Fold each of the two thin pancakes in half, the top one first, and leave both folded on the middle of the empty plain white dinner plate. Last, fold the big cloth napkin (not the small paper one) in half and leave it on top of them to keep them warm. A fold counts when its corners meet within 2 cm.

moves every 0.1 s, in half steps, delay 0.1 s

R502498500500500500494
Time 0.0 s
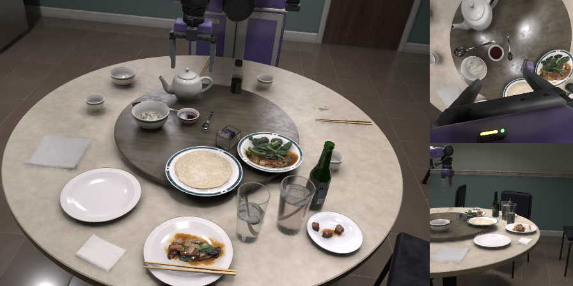C536 R494648550500600500600500491110e441600613

R507514477500516500500e509480489
R516540439500542500494e521468463
R521558416500560500500e528486438
R522562410498564500494
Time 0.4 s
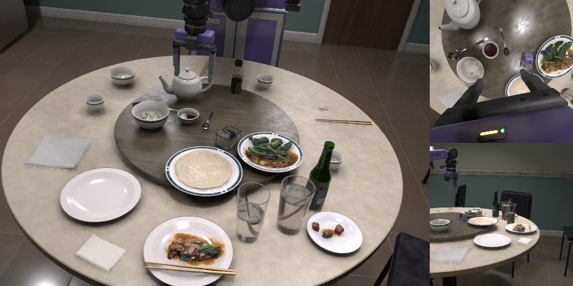C536 R497656539500600501593500464099e444596605

R522562412498564502500
R522564412497564505494
R522566412493562507500
R522566414491562509494
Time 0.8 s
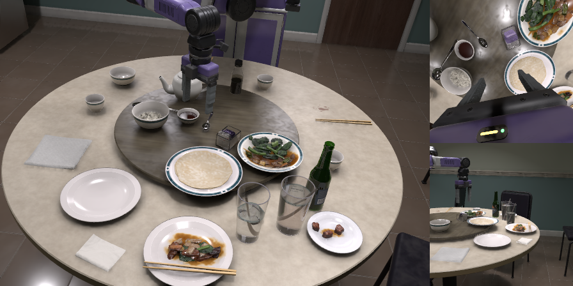C536 R501669521498600500570502429087e450599592

R523566416490562512500
R521566420490562514500
R520568428491550511500
R515568437493534507500
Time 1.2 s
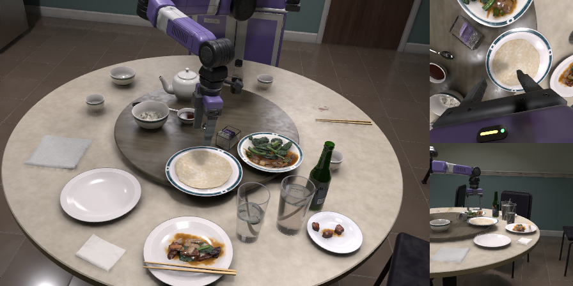C536 R505686502487599498528501404081e465606572

R513566448497518505500
R511566460498506502497
R507548477
R503520492
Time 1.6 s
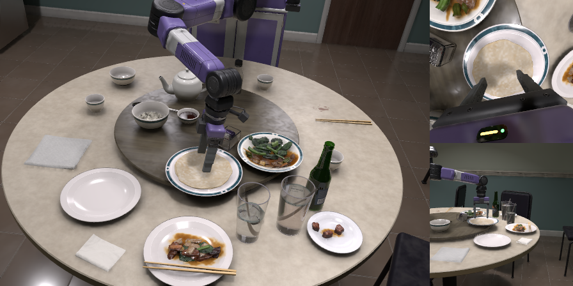C536 R508700493485599498520501402078e472615564

hold
hold
hold
R500496500
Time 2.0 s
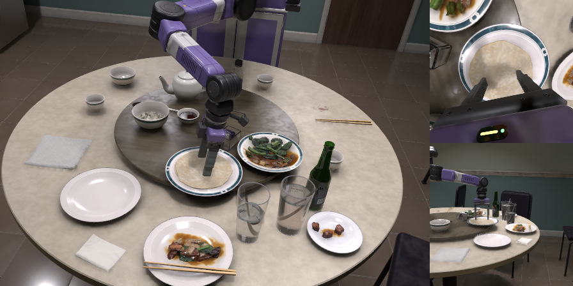C536 R508700492485599497520500402078e473615564

hold
hold
hold
hold
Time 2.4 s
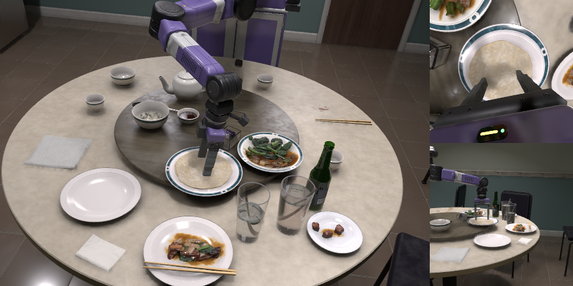C536 R508700492485599497520500402078e473615564

hold
R500494502
hold
R500496502
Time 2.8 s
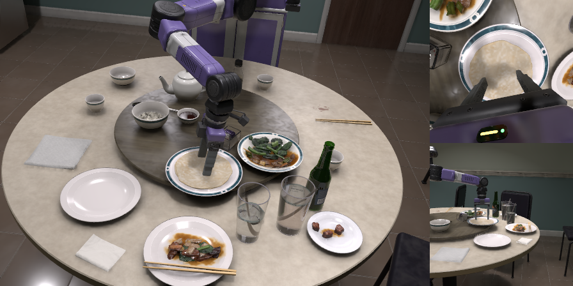C536 R508699492485599497520500402078e472615564

hold
hold
R500498502
R498500502
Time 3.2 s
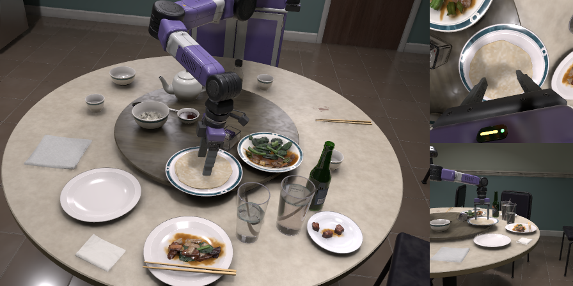C536 R508700492485599497520500402078e472615564

R494504503
R492506503
R492506503
R494506503
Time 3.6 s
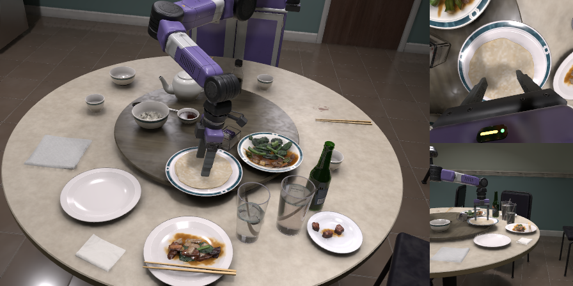C536 R506701493485599497520500402078e472616565

R498508502
R500508500
R500508500
R500508502
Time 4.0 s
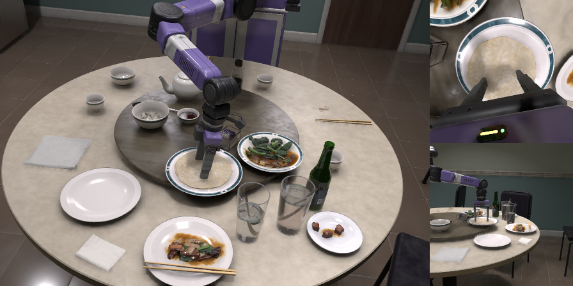C536 R506703493485599497520500402078e471617565

R500508502
R502508500
R500498502
R500498502
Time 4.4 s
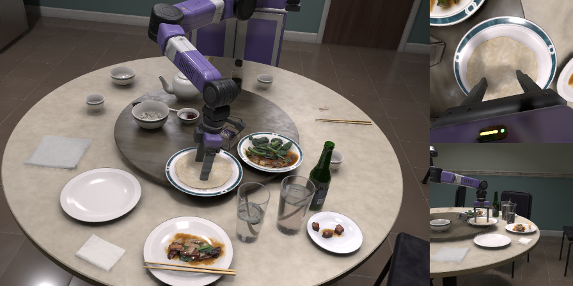C536 R506705493485599497520500402078e471618565

hold
hold
hold
hold
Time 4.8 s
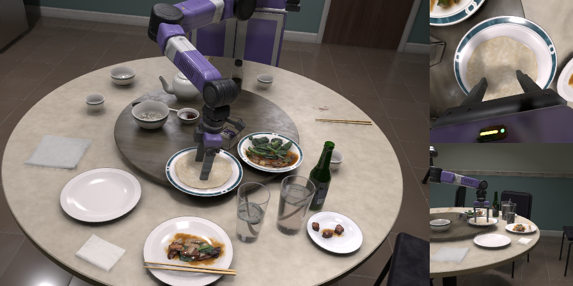C536 R506705493485599497520500402077e471618565

R500500500
R500504500
R500506500
R500506502500500500493
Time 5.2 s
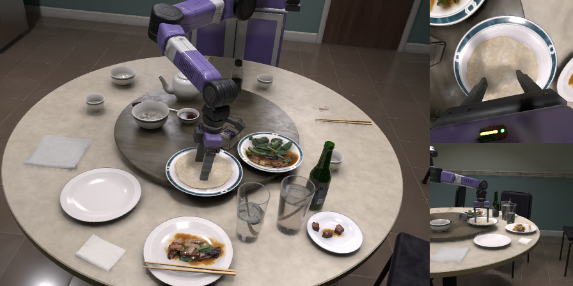C536 R506705493485599497520500402077e472618565

R500508502
R500508502500500500490
R500510502
R500510502500500500490
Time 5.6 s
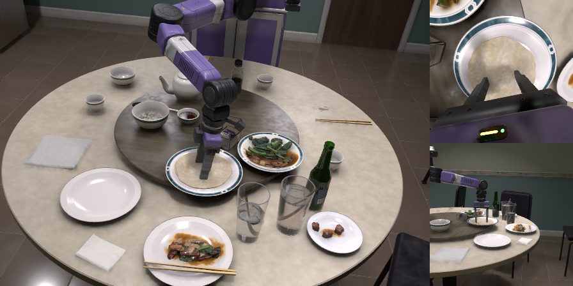C536 R506705493486599497520500402068e471618565

R500510502500500500490
R500508502500500502495
hold
R498508502500500500500
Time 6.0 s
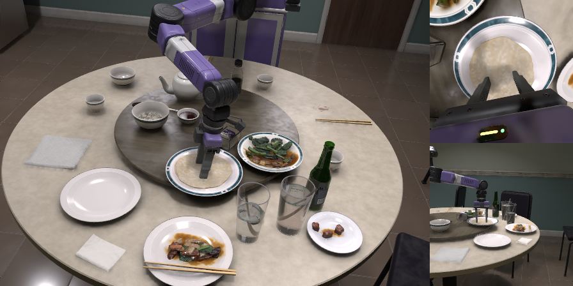C536 R506705492485599497520500402056e472618565

hold
hold
hold
hold
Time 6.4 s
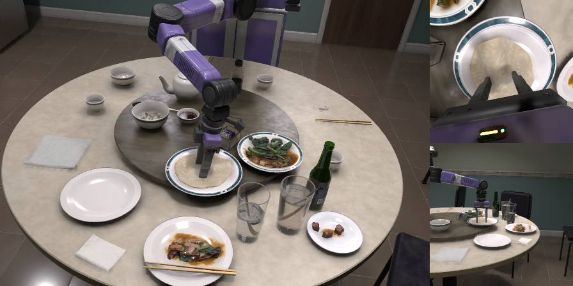C536 R506705493486599497520500402056e471618565

hold
R500498500
hold
hold
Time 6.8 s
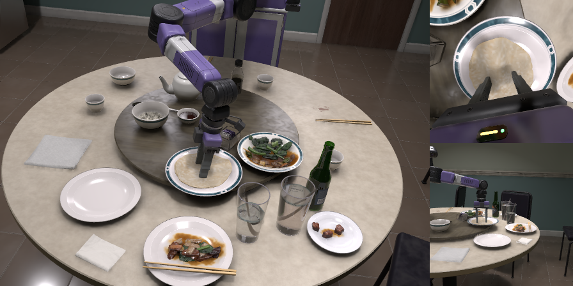C536 R506705492486599497520500402055e472618565

R500498502
hold
R500500502
R498506502
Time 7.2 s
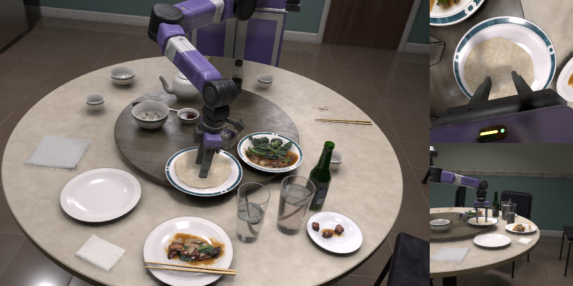C536 R506705492485599497520500402055e472618565

R499510504
hold
hold
R499510504500500500495
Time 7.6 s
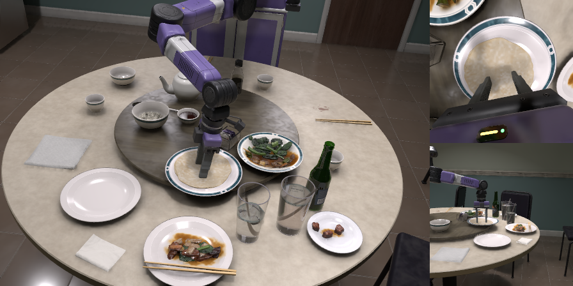C536 R506705492486599497520500402055e471618565

R496510503500500500490
R499510504500500500490
hold
hold
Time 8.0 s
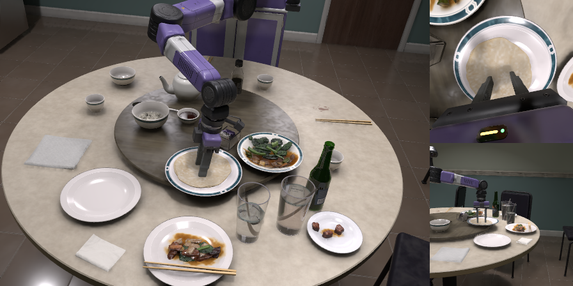C536 R505705493486599497520500402045e471618565

R500510502500500502496
R498510502500500502490
R500510502
hold
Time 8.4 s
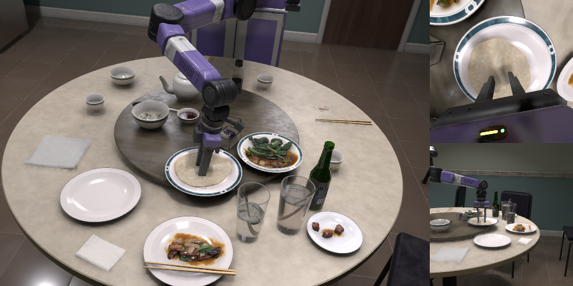C536 R505705493485599497520500402037e471618565

R500510502500500500500
hold
hold
R500510502501500492492
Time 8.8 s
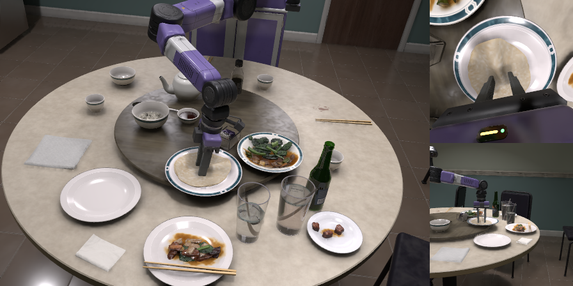C536 R505705493485599497520500402037e471618565

R498510502502500484490
R498508502503500481500
R498506502503500481490
R500504500503500490490
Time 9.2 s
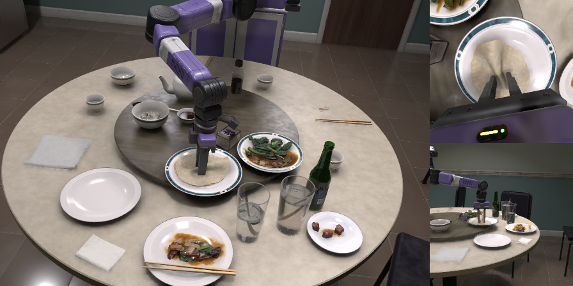C536 R505705493497600499520500402024e469620567

R500502500501500496490
R502500502500500500492
R500498502498500500493
R500498502
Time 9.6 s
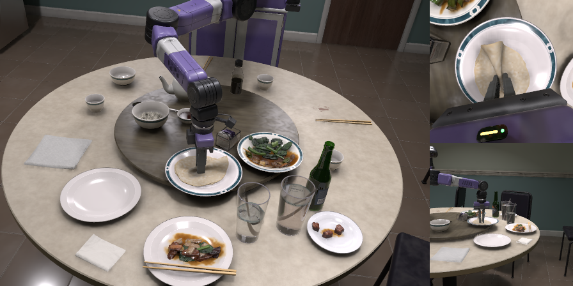C536 R505705493500600500520500402008e468621568

R500496502500500500497
hold
R500496500
hold
